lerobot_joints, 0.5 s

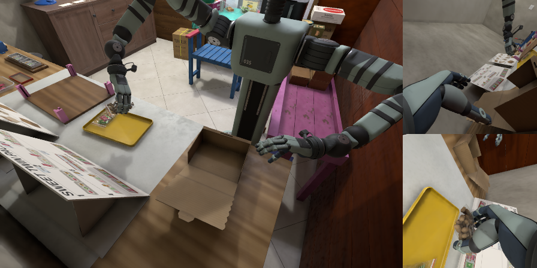R joints 142 36 -11 90 -25 -27 -98, 566 -361 914, 40 -15 -91, 36 93 0, 54, tips 12 7 104, 17 73 106, 3 74 105, -11 70 102. L joints 100 75 53 113 -23 -17 -99, 513 184 939, 47 -63 -62, -38 49 -79, 80, tips 12 7 104, 18 -86 105, 3 -85 105, -10 -86 103. Torso joints 649. Base. Camera 911 186 1380, -60 -33 -73, -51 86 3
{"right_j1.pos": 142.2, "right_j2.pos": 36.1, "right_j3.pos": -11.3, "right_j4.pos": 89.9, "right_j5.pos": -25.3, "right_j6.pos": -27.3, "right_j7.pos": -97.9, "right_grip.pos": 67, "right_thumb_x.pos": 12.1, "right_thumb_y.pos": 6.7, "right_thumb_z.pos": 104.5, "right_index_x.pos": 17.2, "right_index_y.pos": 73.1, "right_index_z.pos": 105.6, "right_middle_x.pos": 3.3, "right_middle_y.pos": 73.9, "right_middle_z.pos": 105.4, "right_ring_x.pos": -10.8, "right_ring_y.pos": 70.3, "right_ring_z.pos": 102.3, "left_j1.pos": 99.7, "left_j2.pos": 75.0, "left_j3.pos": 53.0, "left_j4.pos": 112.6, "left_j5.pos": -23.0, "left_j6.pos": -17.4, "left_j7.pos": -98.6, "left_grip.pos": 99, "left_thumb_x.pos": 12.3, "left_thumb_y.pos": 6.8, "left_thumb_z.pos": 104.4, "left_index_x.pos": 17.8, "left_index_y.pos": -86.0, "left_index_z.pos": 105.0, "left_middle_x.pos": 3.3, "left_middle_y.pos": -85.4, "left_middle_z.pos": 105.0, "left_ring_x.pos": -10.2, "left_ring_y.pos": -85.6, "left_ring_z.pos": 102.6, "t1.pos": 649.1, "forward.pos": 0.0, "left.pos": 0.0, "turn_left.pos": 0.0}

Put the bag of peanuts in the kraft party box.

{"right_j1.pos": 144.1, "right_j2.pos": 29.7, "right_j3.pos": -8.2, "right_j4.pos": 99.8, "right_j5.pos": -25.1, "right_j6.pos": -20.9, "right_j7.pos": -97.9, "right_grip.pos": 48, "right_thumb_x.pos": 12.9, "right_thumb_y.pos": 13.4, "right_thumb_z.pos": 104.5, "right_index_x.pos": 17.2, "right_index_y.pos": 69.3, "right_index_z.pos": 105.6, "right_middle_x.pos": 3.3, "right_middle_y.pos": 69.9, "right_middle_z.pos": 105.2, "right_ring_x.pos": -10.8, "right_ring_y.pos": 70.4, "right_ring_z.pos": 102.3, "left_j1.pos": 99.7, "left_j2.pos": 75.0, "left_j3.pos": 53.0, "left_j4.pos": 112.6, "left_j5.pos": -23.0, "left_j6.pos": -17.4, "left_j7.pos": -98.7, "left_grip.pos": 98, "left_thumb_x.pos": 12.4, "left_thumb_y.pos": 6.7, "left_thumb_z.pos": 104.5, "left_index_x.pos": 17.8, "left_index_y.pos": -85.9, "left_index_z.pos": 105.0, "left_middle_x.pos": 3.3, "left_middle_y.pos": -85.1, "left_middle_z.pos": 105.0, "left_ring_x.pos": -10.1, "left_ring_y.pos": -85.2, "left_ring_z.pos": 102.6, "t1.pos": 649.1, "forward.pos": 0.0, "left.pos": -0.1, "turn_left.pos": 0.0}
